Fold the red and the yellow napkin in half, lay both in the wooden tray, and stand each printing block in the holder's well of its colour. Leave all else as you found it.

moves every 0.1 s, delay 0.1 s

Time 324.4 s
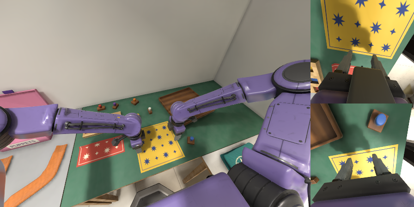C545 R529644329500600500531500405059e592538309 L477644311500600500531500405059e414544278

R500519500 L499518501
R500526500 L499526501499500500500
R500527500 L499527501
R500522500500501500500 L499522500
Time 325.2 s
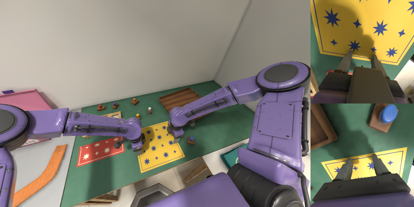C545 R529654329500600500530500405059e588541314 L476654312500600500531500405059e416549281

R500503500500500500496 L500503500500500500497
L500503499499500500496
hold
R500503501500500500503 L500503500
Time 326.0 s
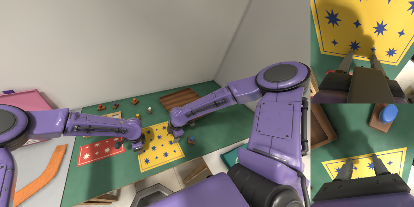C545 R529654329500600500530500405058e588541314 L476654312500600500531500405057e416549281

L500503499499500500500
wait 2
R500502500500500500495 L500503499499500500495
R501502499500500500490 L500502499499500500490
L500502498
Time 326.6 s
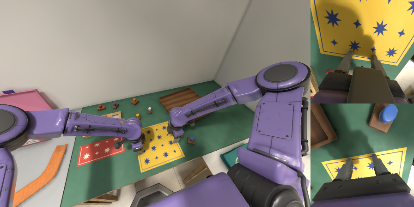C545 R529654329500600500530500405049e588541314 L476654312500600500531500405048e416549281

R501502498500500500496 L501502497500500500495
hold
R501502498500500500492 L501502496499500500493
R501502498 L501502496499500500500
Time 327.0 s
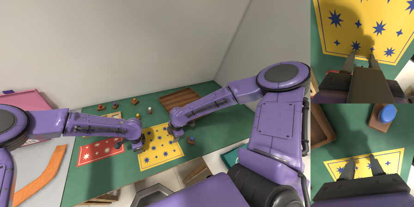C545 R529654328500600500530500405038e588541314 L477654311500600500531500405037e416549281

R501502498500500500492 L501502498499500500492
R501502497 L501502497
R501502498500500500490 L501502497500500500490
R501502497500500500490 L501502496500500500490
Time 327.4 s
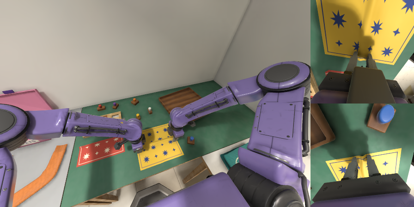C545 R529654327500600500530500405020e588541313 L477654311500600500531500405019e416549281

R501502498500500500490 L501502497499500500490
R501502498500500500490 L501502497499500500490
R501502498500500500495 L500502498499500500495
R501502498500500499495 L500502497
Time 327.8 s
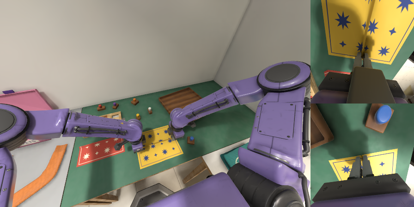C545 R529654327500600500530500405002e588541313 L477654310500600500531500405002e416548281

Re502504501
hold
hold
hold
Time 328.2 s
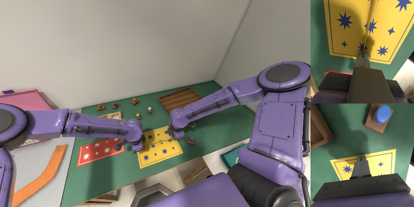C545 R529654327500600501530500405002e589541313 L477654310500600500531500405002e416548281

hold
R502492497497500499500 L501492496497500499500
R503480495494500499500 L502481494494500499500
R503464494491499498500 L502465492491501498500e488491491
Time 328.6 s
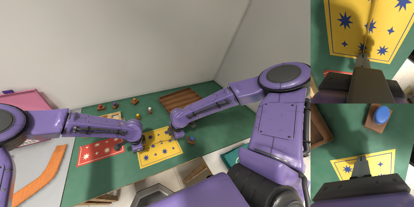C545 R530652326501600498530498405002e590541312 L477652309501600498531498405002e416548280

R502452492489499497500 L503453491489501497500e485489488
R502448490486499496500 L503448490486501496500
R502447489483499495500 L503448490484500495500
R503449489481499494500 L503450490482500494500
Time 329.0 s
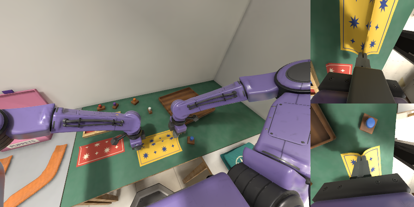C545 R531636323505599484530483406002e593536307 L478636306505599484530483406002e412544277

R503451489480499494500 L503452490481500494500
R503458491482500494500 L503458491482500494500
R501467494485500496500 L502467493485500495500e497501499
R499484502490500497500 L500485501
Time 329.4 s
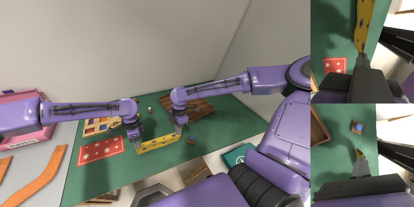C545 R531623321510594467529465411002e591532305 L479623303511594467529465411002e410542275

R496501511495500498500 L497502511
R493514521501500500500e488509516 L493515521501500500500
R491520529505500501500 L490520529505500502500
R489522533508500503500 L489522534508500503500
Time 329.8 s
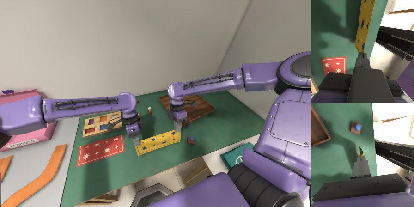C545 R530626325511593466529464411002e588533308 L477626308511593466529464411002e410546277

R489523534510500503500 L489523534510500504500
R490523532513500504500 L490523532512500504500e504509506
R490522530515500505500 L490523529515500505500e502507504
R491523528518500506500 L491523527518500506500
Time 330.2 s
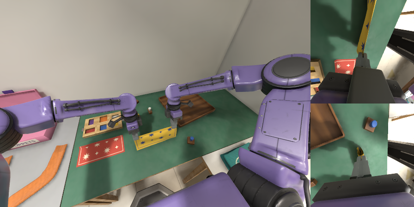C545 R527633335508597476530475408002e585536312 L474633318507597476530475408002e412548279

R492523526521500507500 L492523525521500507500
R493525524523500507500 L492524524523500507500
R493525524524500508500e504503500 L492524524524500507500
R492525523525500508500e501502501 L492525524524500507500
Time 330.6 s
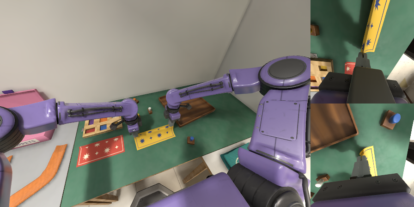C545 R524640343501600498531498405002e585537313 L472640326500600498531498405002e414547279

R492524523525500509500 L492525523524500508500
R492523521524500508500 L493524522524501508500
R493521519522499508500 L494521520522501507500e519494504
R494518515518499507500 L495518515519501506500e517496504
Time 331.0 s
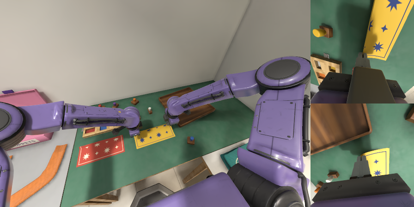C545 R522647350493597523530523408002e584538314 L469648332492597522530524408002e419545280

R495514511515499506500 L496514512515500504500
R496509506
hold
hold
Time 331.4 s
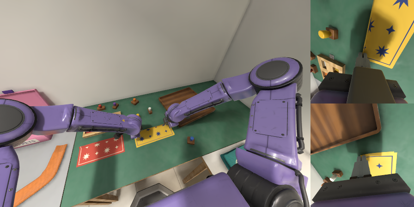C545 R521651353488593535529536412002e582539315 L468651335488593534529536411002e422545281

hold
hold
hold
R500500500500500500512 L500501500500500500512
hold
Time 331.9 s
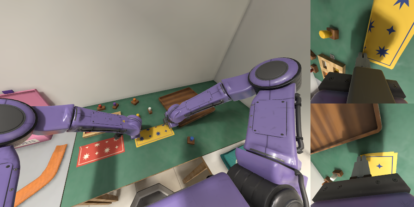C545 R521651353488593535529537412013e583540315 L468651336488593535529537412013e422545281

R500500500
L500500500
R500495500500500500504 L500494500500500500504
R500485500 L500485500
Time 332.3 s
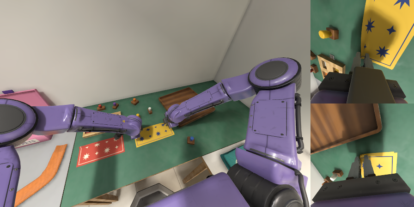C545 R521651353488593535529537412018e583539315 L468651336488593535529537412018e422545281

R497471499500500500510 L497470499500500500510
R492456497 L492456497
R479453494498500499500 L479453493498500500500e472475475
R462461488495500498500e476478493 L462461488495500499500e458482470
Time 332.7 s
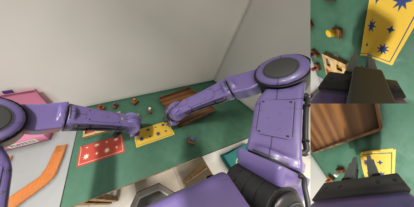C545 R520643352488593535529537412028e583533310 L467643335488593535529537412028e419538276

R446475483493500497500e459486504 L447475483493500498500e447492467
R436487480491500497500e447493511 L436488481491500497500e443500465
R431495479491500497503e441499514 L432495480491500497503e443505463
R430498477491500497500e440504513 L431498479491500497500e446509461
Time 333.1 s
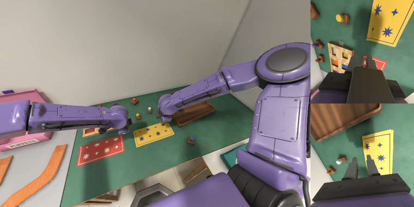C545 R502634347491596528530529409031e570529312 L450634330491596527530529409030e403537266

R430499477491500498500e440509512 L431499478491500497500e450512459
R429499476491500498500e441513510 L431500478491500497500e454514458
R429499477491500498500e442516507 L431500478491500497500e458515457
R429499477491500498500e442519505 L431500478490500497500e463517458
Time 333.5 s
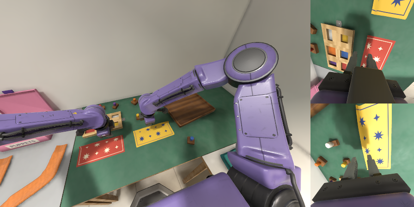C545 R481634341495598519531519407031e551532315 L429634324494598519530520407031e388541254

R430500477491500498503e443522502 L431500478490500497503e468517459
R430500477491500498500e443526500 L431500478491500498500e472518461
R433507478491500498500 L434507479491500498500e477519467
R439518480491500497500 L439519480491500498500e482521477
